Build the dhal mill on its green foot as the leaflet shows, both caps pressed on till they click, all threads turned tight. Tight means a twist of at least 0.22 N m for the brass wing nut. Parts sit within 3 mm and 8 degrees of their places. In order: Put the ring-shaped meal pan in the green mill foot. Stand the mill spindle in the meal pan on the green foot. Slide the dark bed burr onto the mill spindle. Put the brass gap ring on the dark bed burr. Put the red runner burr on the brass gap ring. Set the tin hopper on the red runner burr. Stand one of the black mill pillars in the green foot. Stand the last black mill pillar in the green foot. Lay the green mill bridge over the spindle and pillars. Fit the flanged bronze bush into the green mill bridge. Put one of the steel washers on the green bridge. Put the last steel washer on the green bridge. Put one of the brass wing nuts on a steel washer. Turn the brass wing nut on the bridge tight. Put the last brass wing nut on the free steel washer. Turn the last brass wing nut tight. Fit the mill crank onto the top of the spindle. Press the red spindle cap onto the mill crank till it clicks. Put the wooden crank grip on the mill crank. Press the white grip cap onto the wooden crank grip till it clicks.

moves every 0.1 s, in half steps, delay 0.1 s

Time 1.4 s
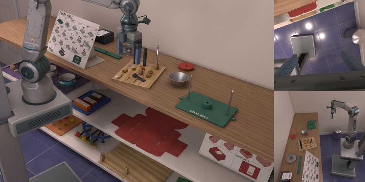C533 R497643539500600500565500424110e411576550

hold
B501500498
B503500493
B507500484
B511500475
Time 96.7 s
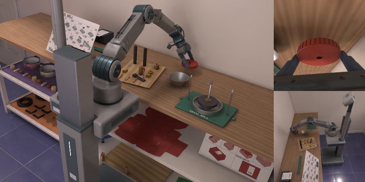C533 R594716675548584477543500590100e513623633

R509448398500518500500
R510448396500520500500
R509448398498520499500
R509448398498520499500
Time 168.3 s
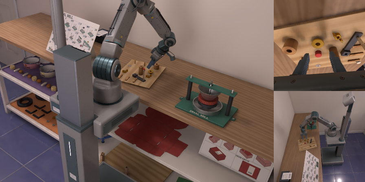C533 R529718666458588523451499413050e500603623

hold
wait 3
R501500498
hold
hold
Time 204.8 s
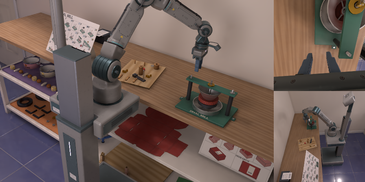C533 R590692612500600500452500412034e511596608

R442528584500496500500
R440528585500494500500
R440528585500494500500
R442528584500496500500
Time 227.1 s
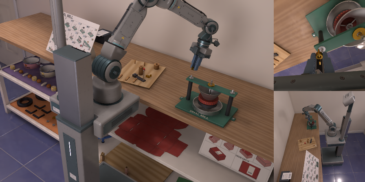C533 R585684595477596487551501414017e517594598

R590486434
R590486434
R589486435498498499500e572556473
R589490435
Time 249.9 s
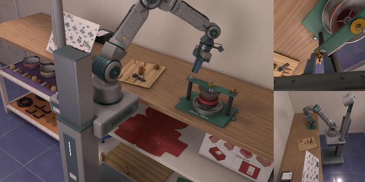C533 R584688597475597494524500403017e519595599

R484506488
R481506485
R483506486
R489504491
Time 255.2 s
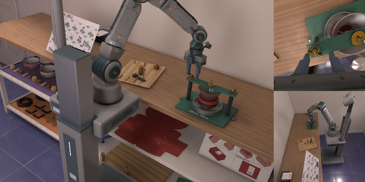C533 R581691590500600500566500425048e508584587

hold
R523500513500496500500
R544500522500492500500
R553502511500490500500
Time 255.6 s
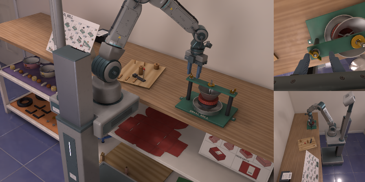C533 R583691592500600500568500427048e509585588

R543502488500488500500
R522500466501488498500
R502500456501488498500
R479500455500488500500
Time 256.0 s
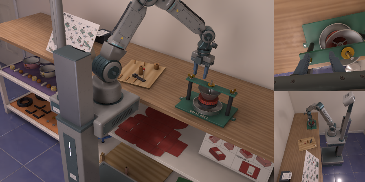C533 R591691590500600500575500433048e515588589

R462500465500488500500
R456500485500488500500
R460500512499488502500
R479500537499488502500
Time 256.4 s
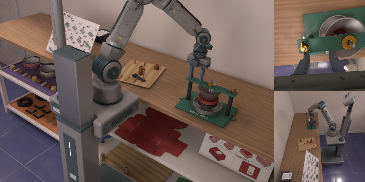C533 R584691584500600501580500440047e511585584

R494500549499488502500
R518500552500488500500
R535500546500488500500e523522529
R545502523500488500500e531524522
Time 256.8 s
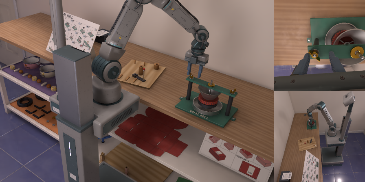C533 R584691593500600500585500447048e510585586

R542502498500488500500
R528500471501490498500
R512500456501490498500
R490500451500488500500
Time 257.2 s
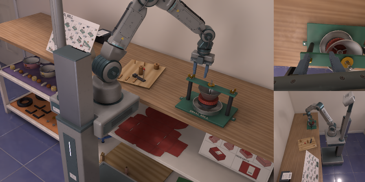C533 R591692592500600500589500455048e516589589

R469500458500488500500
R459500478500488500500
R459498503500488500500
R472500532499488502500
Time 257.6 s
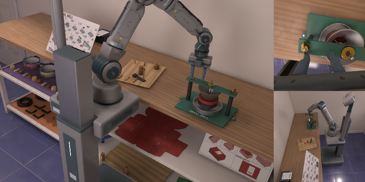C533 R585692585500600500593500462047e513586584

R486500547499488502500
R506500551499488502500
R519500548502488501500
R519502530
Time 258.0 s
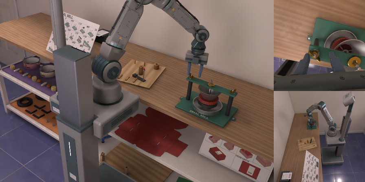C533 R584692594500600499596500471048e511585585

R507500508500498500500
R488498499
R477500497
R474506487
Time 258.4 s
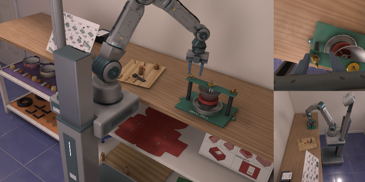C533 R584692596500600500596500473048e512586587

R479508481
R488506486
hold
R500500500
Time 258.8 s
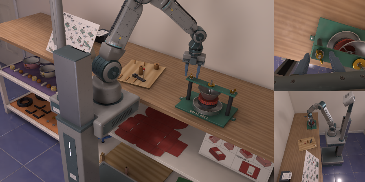C533 R580693594500600500596500473048e509584585

hold
R500500500500500500473
hold
hold
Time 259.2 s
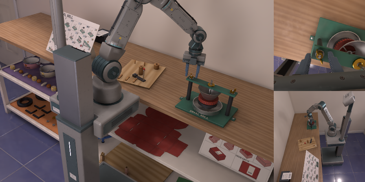C533 R580693594500600500596500473027e509584585

hold
R500498500500506500500
R500498500501542498500
R500500500501580498500
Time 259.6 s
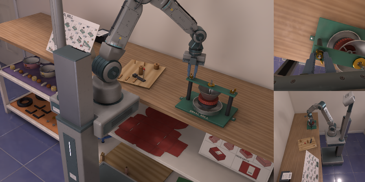C533 R580693594500600500595500468021e509584585

R500500500500600500500e494506531
R500500500500604500500
R500500500500602500500
R498500499500602500500
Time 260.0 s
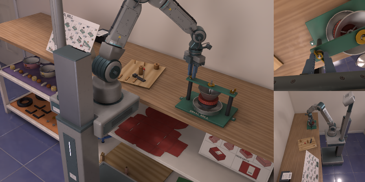C533 R580693594500600500549500413021e508585590

R498500499500604500500
R500500500498596499500
R500500500498560499500
R500500500500522500500
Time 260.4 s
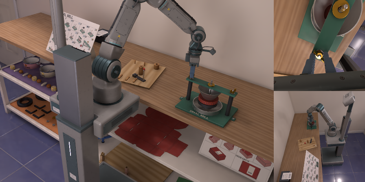C533 R580693594500600500481500402021e507587596

hold
hold
R500500500500540500500
R500500500500574500500e494512531
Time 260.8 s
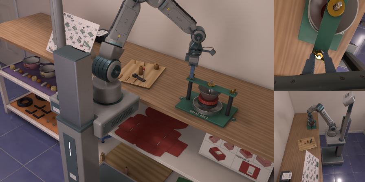C533 R580693594500600500474500403021e507587596

R500500500500558500500
hold
hold
hold
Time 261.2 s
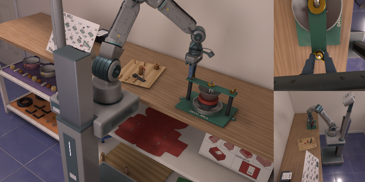C533 R580693594499600500445500417022e506589601

R500500500498520499500
R500500500498536499500
R500500500500528500500
hold
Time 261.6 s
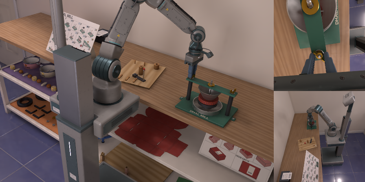C533 R580693594500600500433500425023e506590602

hold
R500500500500470500500
R500500500500442500509
R500500500500456500500
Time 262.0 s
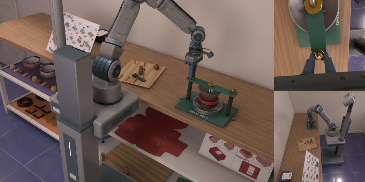C533 R580693594500600500445500417021e506589601

hold
hold
hold
hold
R500480500500498500500
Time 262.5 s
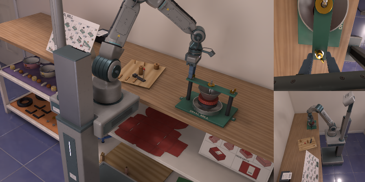C533 R580693594500600500456500410032e506588599

R496462502500492503500
R485454509502484507500
R475458519501474511500
R456470537502468514500
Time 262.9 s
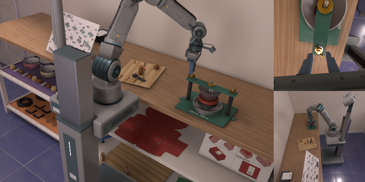C533 R579687594497600501461500408032e504586596

R435488553503466515500
R421506562502468514500
R418520565502470514500
R415528566502470514500e473498515
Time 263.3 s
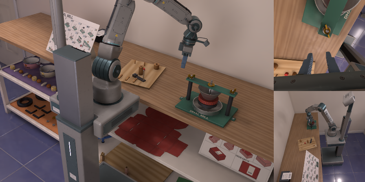C533 R566683604488599500485498401032e498583594

R417530567502468514500
R416530568502468514500
R415530566502468514500
R416530564499468514500
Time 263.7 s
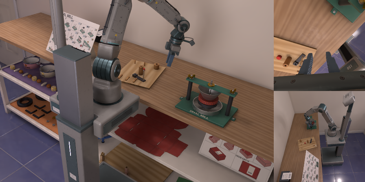C533 R548690619478597497508499400032e493583597

R416530564497468513500
R418530565494468513500
R418530562494468513503
R419532564496470512500
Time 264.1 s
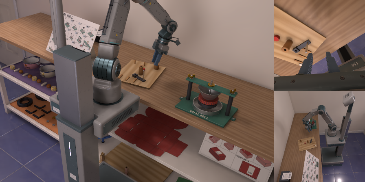C533 R530696632470595488532498405032e489585604

R420534562496472512500e478528551
R423540559493470512500
R429548554493468512500
R448554540496470512500
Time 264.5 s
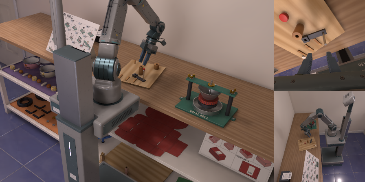C533 R513704645466591477553498415035e485591615

R466554524496472512500
R483544512495478509500
R493532505498484506500
R498516499
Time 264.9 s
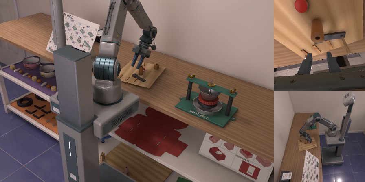C533 R504715652465587465569499428035e485600626

hold
R500500500500500500500
hold
R500502500
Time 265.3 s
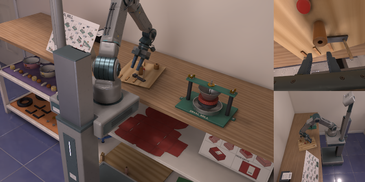C533 R504717652465587464572500430035e486602627

R501512498
R501524498
R501534498500502500500
R500536497
